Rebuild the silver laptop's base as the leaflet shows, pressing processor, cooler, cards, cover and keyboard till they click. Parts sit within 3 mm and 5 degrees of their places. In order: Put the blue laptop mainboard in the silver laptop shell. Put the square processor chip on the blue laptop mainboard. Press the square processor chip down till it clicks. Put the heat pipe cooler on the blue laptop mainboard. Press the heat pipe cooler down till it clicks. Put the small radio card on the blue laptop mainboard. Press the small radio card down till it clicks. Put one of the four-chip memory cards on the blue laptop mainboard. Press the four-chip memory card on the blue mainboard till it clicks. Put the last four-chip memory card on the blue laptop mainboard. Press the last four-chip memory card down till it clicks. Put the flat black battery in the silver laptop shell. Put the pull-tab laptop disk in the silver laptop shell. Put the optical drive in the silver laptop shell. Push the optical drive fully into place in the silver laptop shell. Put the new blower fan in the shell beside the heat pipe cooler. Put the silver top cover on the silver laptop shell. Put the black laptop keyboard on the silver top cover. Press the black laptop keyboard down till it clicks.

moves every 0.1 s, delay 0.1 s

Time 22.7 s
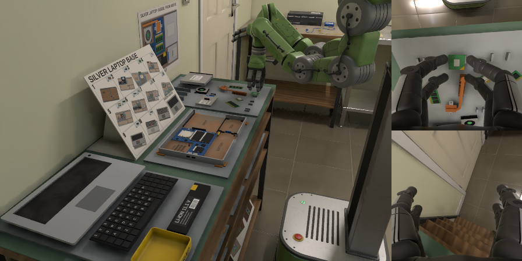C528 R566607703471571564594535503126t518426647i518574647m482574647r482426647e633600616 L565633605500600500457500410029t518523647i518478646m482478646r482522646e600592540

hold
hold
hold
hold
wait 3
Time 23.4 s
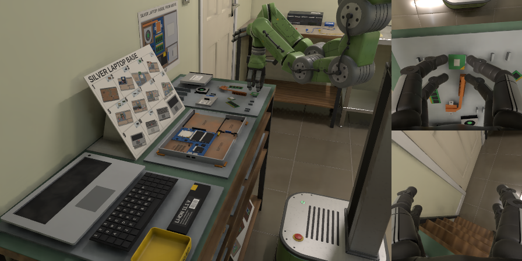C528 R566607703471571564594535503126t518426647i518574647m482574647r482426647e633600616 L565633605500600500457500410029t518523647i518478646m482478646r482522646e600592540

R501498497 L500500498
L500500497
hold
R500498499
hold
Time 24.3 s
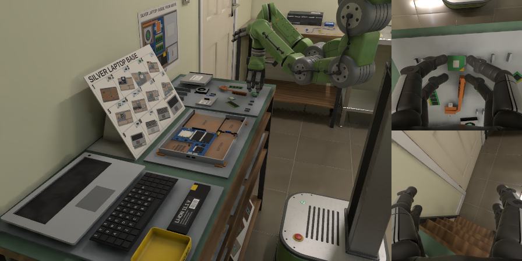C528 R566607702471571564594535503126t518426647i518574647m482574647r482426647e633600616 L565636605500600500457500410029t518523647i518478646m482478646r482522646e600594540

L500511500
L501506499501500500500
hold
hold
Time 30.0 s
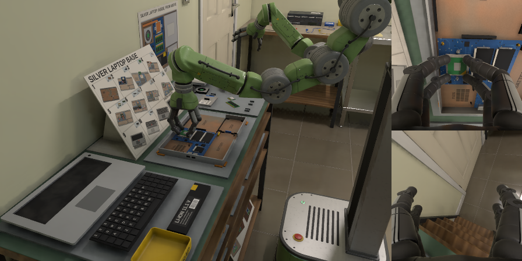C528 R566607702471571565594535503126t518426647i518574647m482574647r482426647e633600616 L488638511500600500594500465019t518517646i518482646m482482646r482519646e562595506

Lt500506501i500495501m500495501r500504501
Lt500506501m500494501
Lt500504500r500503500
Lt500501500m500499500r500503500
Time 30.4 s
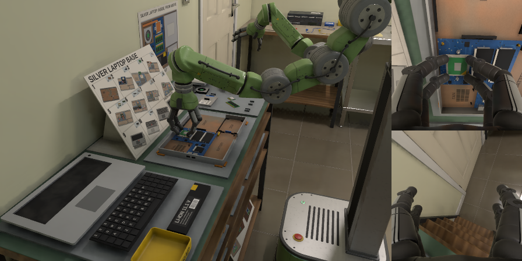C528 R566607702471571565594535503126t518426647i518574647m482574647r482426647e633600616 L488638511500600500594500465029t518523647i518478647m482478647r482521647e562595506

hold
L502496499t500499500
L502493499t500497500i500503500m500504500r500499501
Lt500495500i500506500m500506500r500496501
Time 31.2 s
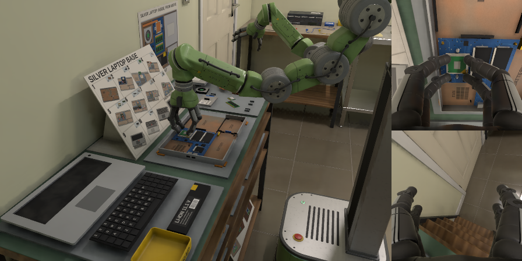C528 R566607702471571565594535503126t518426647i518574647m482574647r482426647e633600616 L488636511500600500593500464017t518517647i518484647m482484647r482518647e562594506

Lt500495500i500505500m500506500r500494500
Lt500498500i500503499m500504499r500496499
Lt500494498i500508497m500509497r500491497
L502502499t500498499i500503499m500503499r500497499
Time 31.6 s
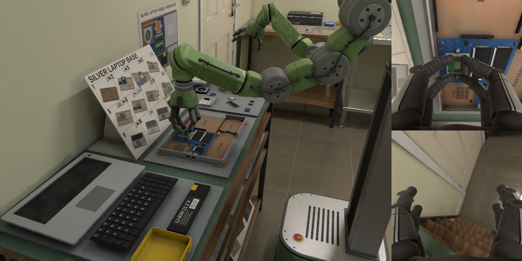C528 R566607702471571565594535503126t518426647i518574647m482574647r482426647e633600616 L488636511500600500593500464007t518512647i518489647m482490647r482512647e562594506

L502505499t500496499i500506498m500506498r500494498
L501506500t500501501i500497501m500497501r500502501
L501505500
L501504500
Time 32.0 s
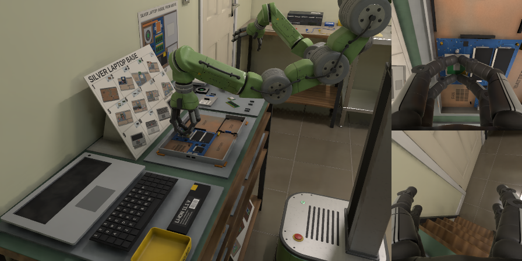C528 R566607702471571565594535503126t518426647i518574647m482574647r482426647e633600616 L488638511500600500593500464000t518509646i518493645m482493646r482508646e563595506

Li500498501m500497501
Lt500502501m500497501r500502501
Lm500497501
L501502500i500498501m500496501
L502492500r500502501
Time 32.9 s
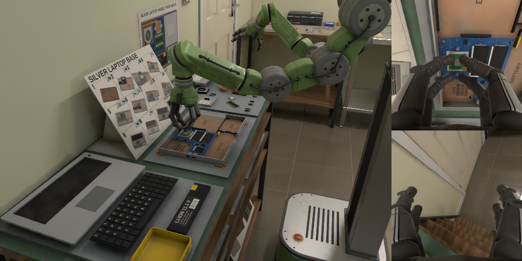C528 R566607702471571565594535503126t518426647i518574647m482574647r482426647e633600616 L488631511500600500593500464006t518511647i518489647m482489647r482510647e561591506

hold
L501499500
hold
Lt500501500i500499500r500501500
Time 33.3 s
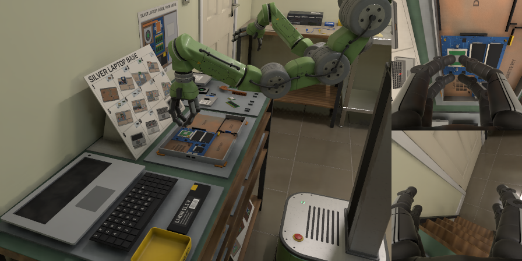C528 R566607702471571565594535503126t518426647i518574647m482574647r482426647e633600616 L488628511500600500593500464004t518510647i518490647m482490647r482510647e561590506

Lt500509503i500491503m500491503r500510503
Lt500525506i500471506m500471506r500530506
Lt500548504i500449503m500454504r500546504
Lt500547499i500453499m500455500r500545500
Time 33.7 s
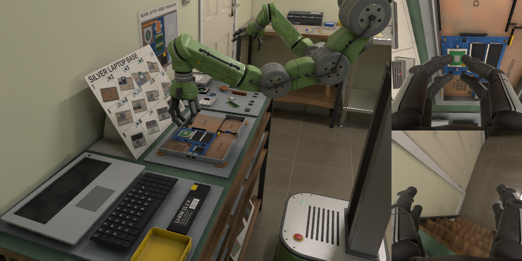C528 R566607702471571565594535503126t518426647i518574647m482574647r482426647e633600616 L488628511500600500593500464035t518526652i518474652m482474651r482526651e561590506

Lt500535495i500462494m500462494r500539494
Lt500520494i500478494m500476494r500524494
Lt500511497
hold
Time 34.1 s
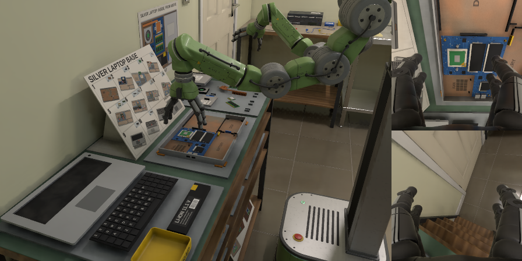C528 R566607702471571565594535503126t518426647i518574647m482574647r482426647e633600616 L488628511500600500593500464125t518570648i518429647m482430648r482571648e561590506

hold
Lt500502499
L502499501500500501500t500494500i500503500m500503500r500497500
L503497505501503507500t500488500i500509500m500508500r500492500
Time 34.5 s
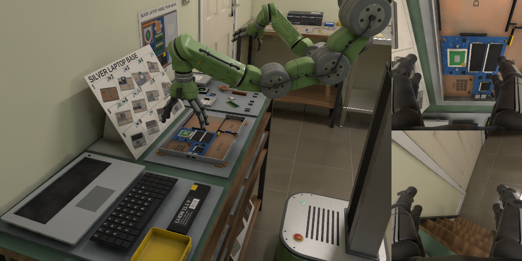C528 R566607702471571565594535503126t518426647i518574647m482574647r482426647e633600616 L488628511500600500593500464126t518574647i518426646m482427647r482573647e561590506

L506495512503508513500t500488500i500512500m500512500r500488500
L511493522504513520500t500490500i500512500m500511500r500489500
L515492531504517525500t500494500i500511500m500511500r500489500
L519492540504520526500t500495500i500512500m500511500r500489500
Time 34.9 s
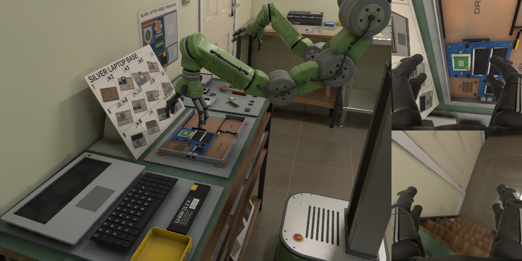C528 R566607702471571565594535503126t518426647i518574647m482574647r482426647e633600616 L490626518478597506585522452105t518560647i518440647m482439647r482561647e575603508

L521493548503523525500t500496500i500512500m500511500r500489500
L524494555500525523500t500494500i500512500m500511500r500489500
L527496559498525520500t500493500i500512495m500511496r500489496
L529498561496525516500t500492500i500512490m500511492r500489492
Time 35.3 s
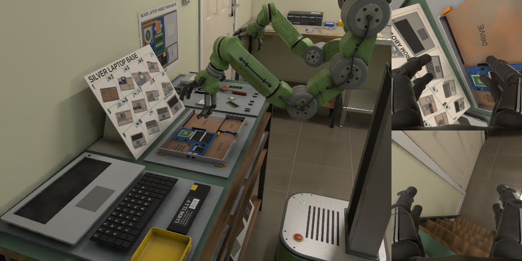C528 R566607702471571565594535503126t518426647i518574647m482574647r482426647e633600616 L499623540450584520552547429085t518554647i518453647m482452647r482548647e593614511

L529499560494525513500t500492499i500512484m500512486r500488486
L530501560492525510500t500491496i500511488m500512487r500488487
L531503559491524507500t500491492i500510493m500511491r500489491
L532504558489523504500t500491489i500511498m500511496r500489496
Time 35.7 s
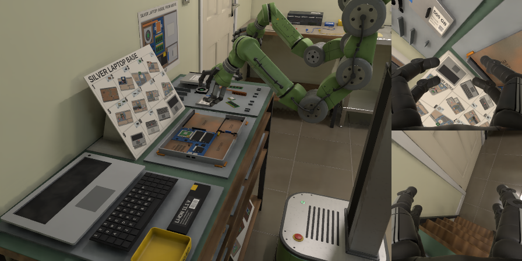C528 R566607702471571565594535503126t518426647i518574647m482574647r482426647e633600616 L511623566445578530515545412058t518543645i518469631m482468633r482532633e601616515

L533505558488524500500t500488487i500512499m500509499r500490499
L535508557486524496500t500489491i500507500m500511500r500489500
L536511554484524492500t500491495i500505500m500505500r500495500
L537513550482523488500t500494499i500503500m500505500r500495500
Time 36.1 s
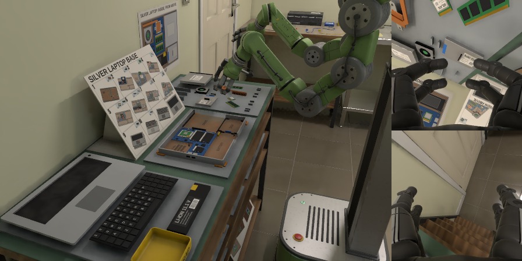C528 R566607702471571565594535503126t518426647i518574647m482574647r482426647e633600616 L525627590457585531483526405033t518529631i518480630m482480631r482520631e598612526

L536515544480522484500t500495500i500503500m500503500
L532516535480519481500t500493500
L527515525481514481500t500493500
L520511514485509484500t500494500
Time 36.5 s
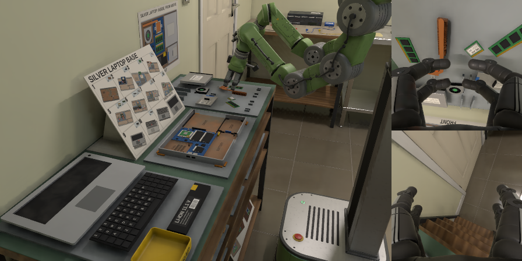C528 R567607703471571564594535503126t518426647i518574647m482574647r482426647e633600616 L540634607486598513459506409023t518522631i518483630m482483631r482517631e591600544

L513508507489506489500t500499499i500502499m500502499r500498499
L507504502495503494500t500498499i500505498m500505498r500495498
Lt500499500i500500501m500499500r500501500
Li500499501m500499501r500502501
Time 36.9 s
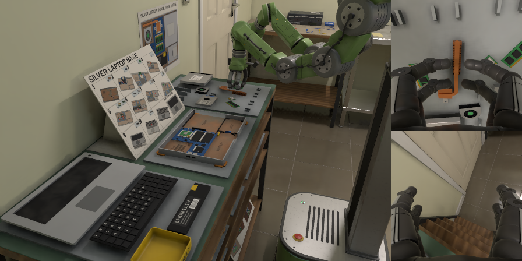C528 R566607703471571564594535503126t518426647i518574647m482574647r482426647e633600616 L545637611500600500453500412016t518518630i518486629m482486630r482514630e588595549

L500499498500500500500r500503501
hold
Li500499500m500499500
hold
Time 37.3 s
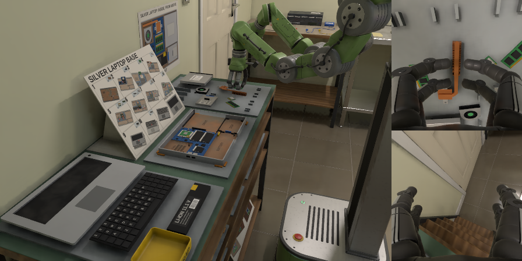C528 R566607703471571564594535503126t518426647i518574647m482574647r482426647e633600616 L545637610500600500453500412017t518517631i518484631m482484631r482517631e588594549

hold
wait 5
L501506499
L501512499501499500500
L501513499
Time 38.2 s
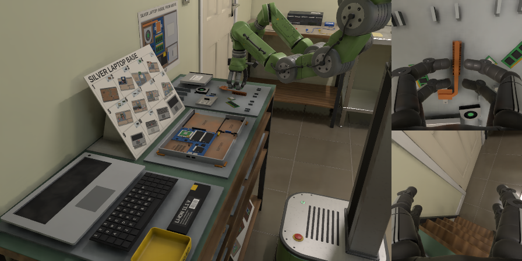C528 R567607702471571564594535503126t518426647i518574647m482574647r482426647e633600616 L545639610500600500453500412018t518517631i518484631m482483631r482517631e588596549

L501510499
L501506499
hold
hold
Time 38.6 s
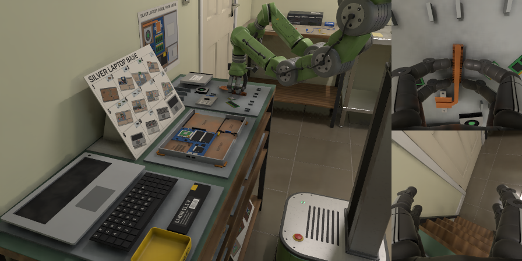C528 R567607702471571564594535503126t518426647i518574647m482574647r482426647e633600616 L545643611500600500454500411018t518517631i518484631m482483631r482517631e588597548

Lt500497500i500503500m500503500r500497500
Lt500495500i500505500m500505500r500495500
Lt500495500i500505500m500505500
Lt500496500i500505500m500505500r500495500
Lt500501500i500501500m500505500r500500499
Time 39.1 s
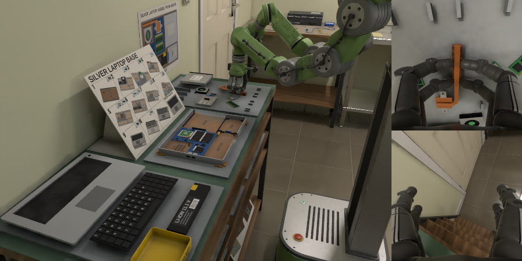C528 R567607702471571564594535503126t518426647i518574647m482574647r482426647e633600616 L545643610500600501454500411010t518513631i518487631m482487631r482513631e588597548

Lt500500498i500503498m500502498r500498498
Lt500498497i500506496m500505496r500494496
Li500506496m500506496
Lt500496498i500506497r500492497
Li500507496m500508496r500491496
Lt500495498i500508496
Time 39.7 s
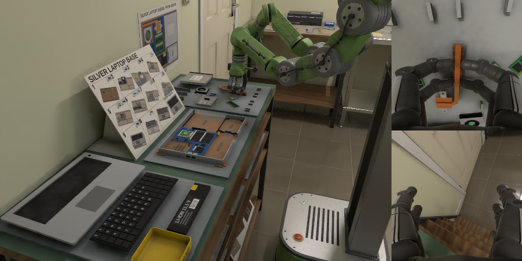C528 R567607702471571564594535503126t518426647i518574647m482574647r482426647e633600616 L545643610500600500454500411010t518513630i518488631m482488631r482514631e588597548

L500496499
L500492499t500495497
L500486499
L501484498
L501489498
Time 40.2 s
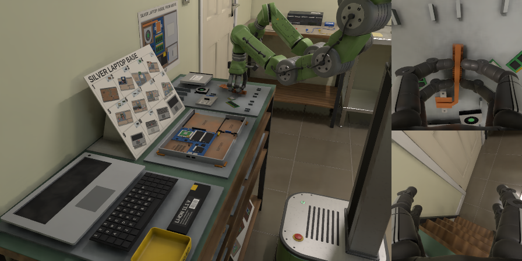C528 R566607703471571564594535503126t518426647i518574647m482574647r482426647e633600616 L545639611500600501454500411010t518513630i518488631m482488631r482513631e588595549

L501495499
hold
hold
L494495487500505500500
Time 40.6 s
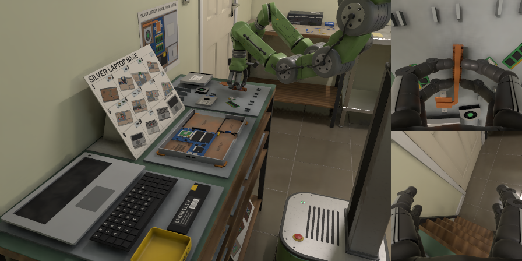C528 R567607702471571564594535503126t518426647i518574647m482574647r482426647e633600616 L545637610500600500454500411010t518513630i518488631m482488631r482513631e588595549

L486491474500511500500
L477489460500516500500
L471489451500519500500
L468490445500521500500
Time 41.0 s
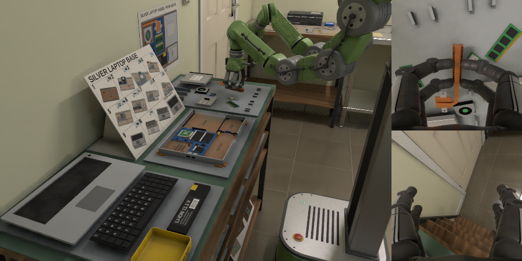C528 R567607702471571564593535503126t518426647i518574647m482574647r482426647e633600616 L538634599500600501439501421010t518513630i518488631m482488631r482513631e586594541

L467492443499522500500
L466494442499522500500
L466495442499522500500
L466496442499522500500
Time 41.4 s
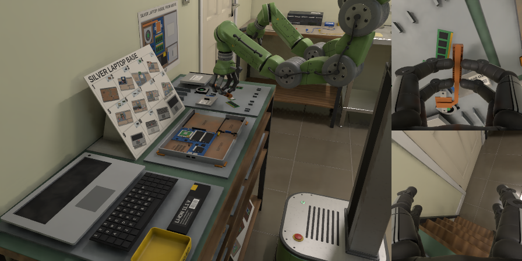C528 R567607702471571564594535503126t518426647i518574647m482574647r482426647e633600616 L524631575500600501417501444010t518513630i518488631m482488631r482513631e582592529

Re499501500 L466497442499521501500e489487477
L466498442499520501500
L467499442500520501500
L467500442500520500500
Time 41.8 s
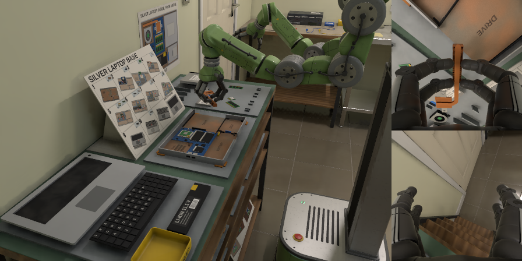C528 R566607702471571564593535503126t518426647i518574647m482574647r482426647e633600616 L509630551500600501404500471010t518513630i518488631m482488631r482513631e577587520

L466500443499520501500
L466502443499520501500
L467503443500520501500
L467504443500519501500
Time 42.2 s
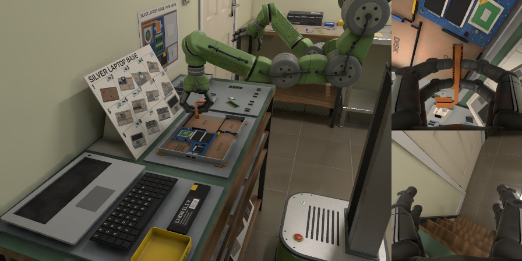C528 R566607702471571564593535503126t518426647i518574647m482574647r482426647e633600616 L495631527501600501400501501010t518513630i518488631m482488631r482513631e567583511

L467506444499518501500
L469507447499517501500
L472508451500515502500
L478507463500511502500
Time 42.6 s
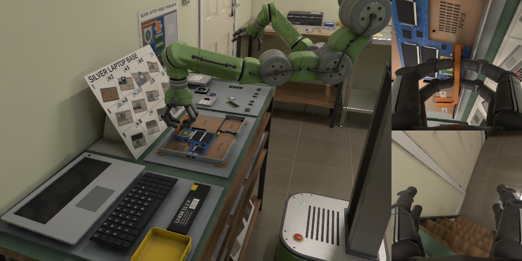C528 R566607702471571564594535503126t518426647i518574647m482574647r482426647e633600616 L481634504501600500404501526010t518513630i518488631m482488631r482513631e556577502

L485505475500507501500
L493502488499504501500
hold
hold
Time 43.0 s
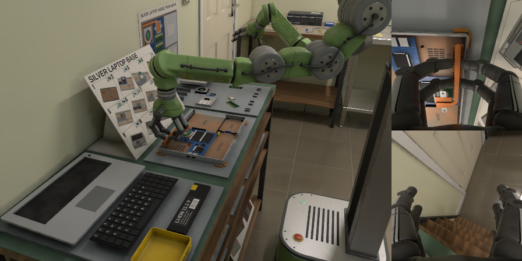C528 R566607702471571565594535503126t518426647i518574647m482574647r482426647e633600616 L475636495501600500407501536010t518513630i518488631m482488631r482513631e552575499

L501498501500500501500
L501499500
L501501500501499504500
L502503501502499507500
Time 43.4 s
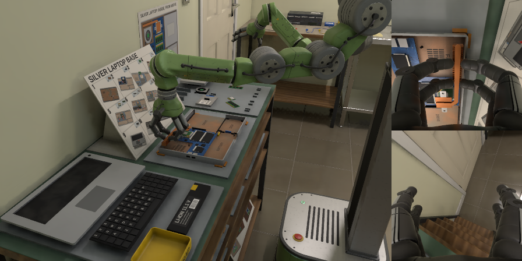C528 R566607702471571565594535503126t518426647i518574647m482574647r482426647e633600616 L475636495500600500407500536010t518513630i518488631m482488631r482513631e554576499

L503504502503499507500
L502504501503499505500
L501505500502500503500
L501506500
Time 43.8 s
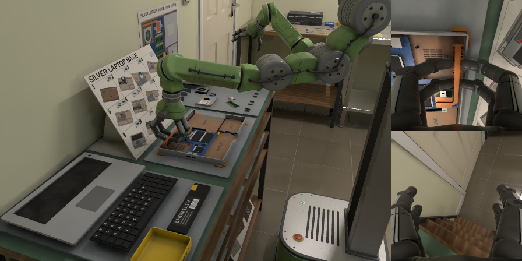C528 R567607702471571565594535503126t518426647i518574647m482574647r482426647e633600616 L476638495491600504406490534010t518513630i518488631m482488631r482513631e558582498

L501504500
hold
hold
Lt500497498i500506497m500506497r500493496
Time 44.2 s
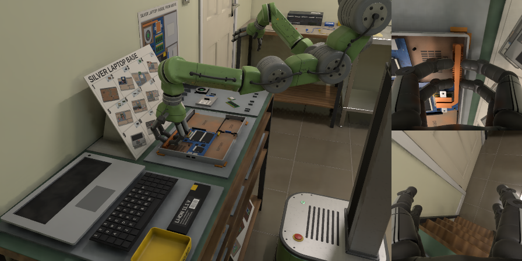C528 R566607702471571565594535503126t518426647i518574647m482574647r482426647e633600616 L475640495490599504407490534010t518513630i518488631m482488631r482513631e559582498

Lt500499499i500502499m500502499r500497499
Lt500501500i500499500m500499500r500501500
Lt500502500
Lt500503500i500497500m500497500r500503500
Lt500503500i500497500m500497500r500504500
Lt500503500i500497500m500497500
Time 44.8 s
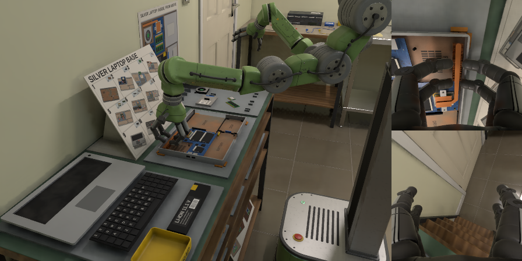C528 R566607702471571565594535503126t518426647i518574647m482574647r482426647e633600616 L476640495490599504407490534014t518516630i518486631m482486631r482515630e559582498

hold
hold
L501496500
L502492502t500496501i500503500m500503500r500497501
L509493510499500499500t500494501i500505500m500505500r500495501
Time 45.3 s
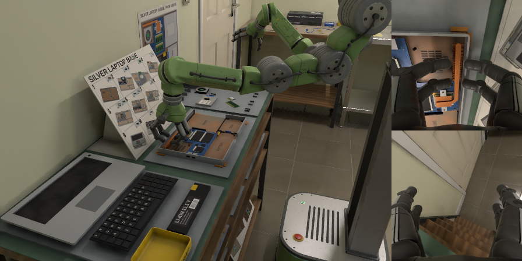C528 R566607702471571565594535503126t518426647i518574647m482574647r482426647e633600616 L476639496490599504407490534018t518518630i518484631m482484631r482517630e559582498

L517497520498500497500t500494500i500505500m500505500r500495500
L523499528498500495500t500496500i500504500m500504500r500495500
L525499531498500495500t500499499i500503498m500503498r500496498
L523499527498500495500i500501500m500501500r500498500
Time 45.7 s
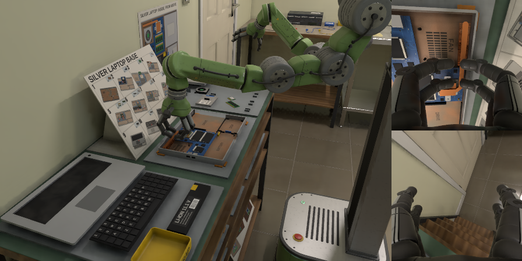C528 R566607702471571565594535503126t518426647i518574647m482574647r482426647e633600616 L483638504495600502406494534006t518511631i518489631m482489631r482512631e564584504

L518500521499500496500t500500499i500502499m500503499r500498499
L509502512t500498499i500505498m500505498r500495498
L503505504t500500501i500501500m500501500r500499500
L501505500t500499501i500499501m500498501r500501501
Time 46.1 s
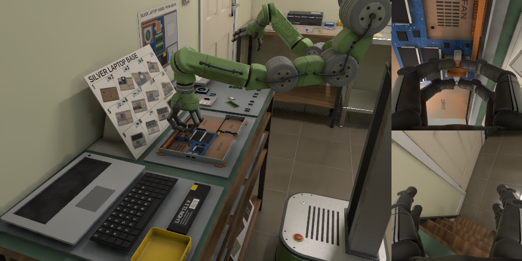C528 R566607702471571564594535503126t518426647i518574647m482574647r482426647e633600616 L489639512499600500406499534002t518510630i518492629m482493629r482508630e566585506

L501505499r500502501
L501505499i500498501
L501505500
hold
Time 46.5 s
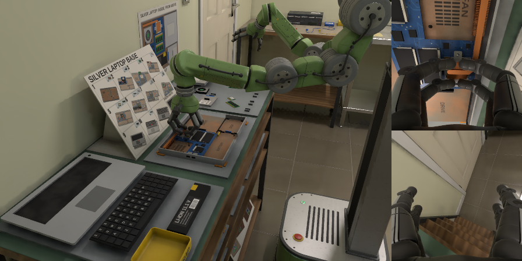C528 R566607702471571565594535503126t518426647i518574647m482574647r482426647e633600616 L488641512499600500406499534003t518510630i518491630m482490630r482509630e566586506

hold
hold
L501487500i500499501
L501473500
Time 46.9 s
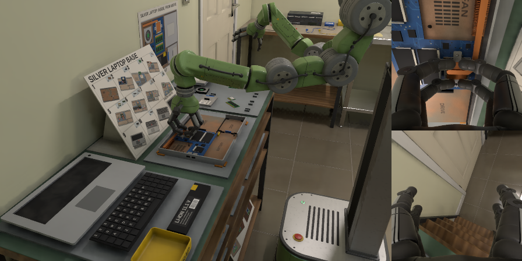C528 R567607702471571564594535503126t518426647i518574647m482574647r482426647e633600616 L489641512499600500406499534003t518510630i518490630m482490630r482510630e566585506

L501465499
L502470499
L502482500
hold
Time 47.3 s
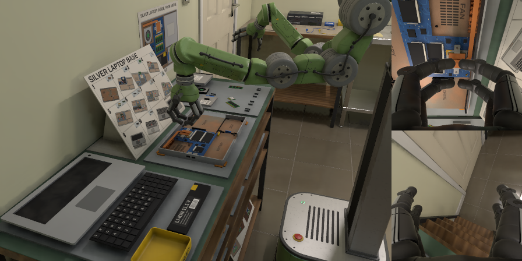C528 R566607702471571565594535503126t518426647i518574647m482574647r482426647e633600616 L489628512499600501406498534004t518510631i518490631m482490631r482510630e565580506

L500499500
hold
hold
Lt500508507i500493507m500493507r500508507
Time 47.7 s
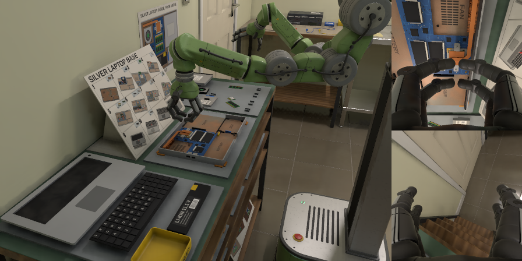C528 R566607702471571565594535503126t518426647i518574647m482574647r482426647e633600616 L488628512499600500406499534004t518510631i518490631m482490631r482510630e565580506

Lt500527516i500473516m500473516r500527516
Lt500544517i500456517m500456517r500544517
Lt500551509i500449509m500449509r500551510
Lt500537502i500463502m500463502r500537503
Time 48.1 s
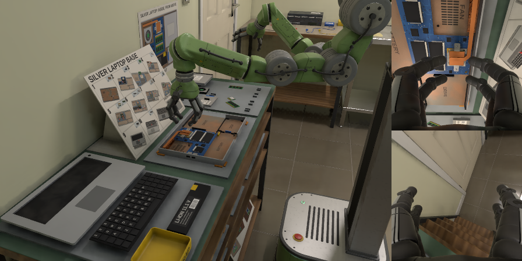C528 R566607702471571565594535503126t518426647i518574647m482574647r482426647e633600616 L489628512499600500406499534068t518543648i518459648m482459648r482541648e565580506

Lt500520498i500480498r500520498
Lt500509498i500489498m500488498r500512498
Lr500507498
Lt500503499
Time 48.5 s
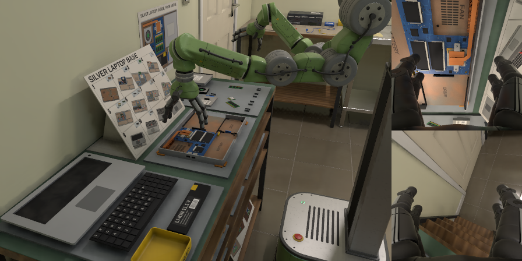C528 R566607702471571565594535503126t518426647i518574647m482574647r482426647e633600616 L488628512499600500406499534126t518572647i518429647m482429647r482571647e565580506

Lt500502500
L502499501500500501500t500495500i500502500m500502500r500497500
Re499501501 L506497506502498507500t500487500i500508500m500508500r500492500e516509501
L513494515504495514500i500511500m500512500r500488500
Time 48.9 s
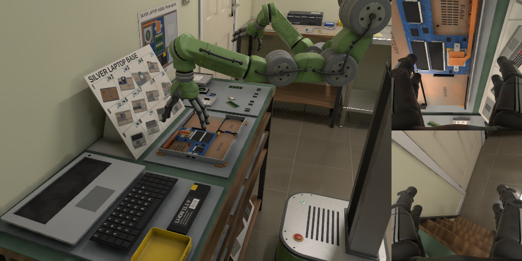C528 R566607702471571565594535503126t518426647i518574647m482574647r482426647e633601616 L489628512498600501406497534126t518571647i518428647m482427647r482572647e568581506

L523491529508490521500t500490500i500511500m500511500r500489500
L531488542511487525500t500494500i500510500m500510500r500489500
L537489552514485521500t500495500i500510500m500511500r500489500
L538492557515485515500t500496500i500510500m500511500r500489500
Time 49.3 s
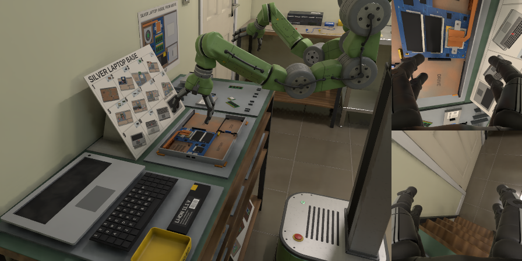C528 R567607702471571565594535503126t518426647i518574647m482574647r482426647e633601616 L498624526466594510408465518101t518558647i518442647m482441647r482558647e592597508

L537497558513485507500t500495500i500510500m500510500r500489500
L537500559512486501500t500493500i500510500m500511500r500489500
L536502559509486496500t500492500i500510500m500511500r500489500
L537504559506486491500t500492500i500511500m500511500r500488500
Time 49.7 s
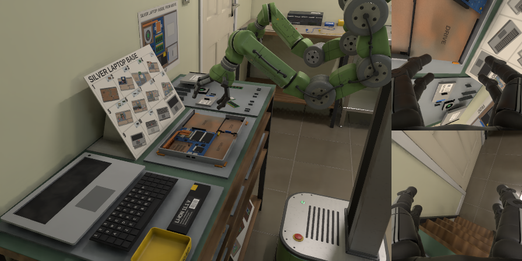C528 R566607702471571564594535503126t518426647i518574647m482574647r482426647e633601616 L513622551455588517411456490082t518551647i518453647m482454647r482545647e603603512

L536506560501486486500t500492500i500511500m500511500r500488500
L535509560495486481500t500492500i500512500m500512500r500488500
L531512557489486477500t500492500i500512500m500512500r500488500
L528515551484486475500t500490500i500513500m500513500r500488500
